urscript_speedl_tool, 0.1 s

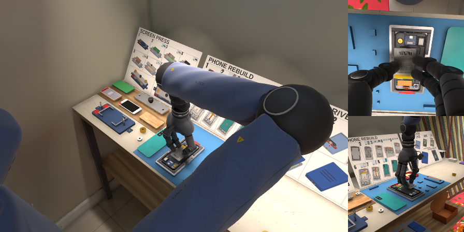R 13 796 717, 0 100 -1, -73 0 69, 22, tips 0 -24 177, 15 21 178, -15 21 179. Camera 860, -1 66 75, 100 1 0

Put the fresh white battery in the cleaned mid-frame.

speedl(in_tool([-0.010, 0.028, 0.017, 0.00, 0.00, 0.00]), a=5)
rq_move(242)
set_thumb([0.000, 0.000, 0.000])
set_index([0.000, 0.000, 0.000])
set_middle([0.000, 0.000, 0.000])
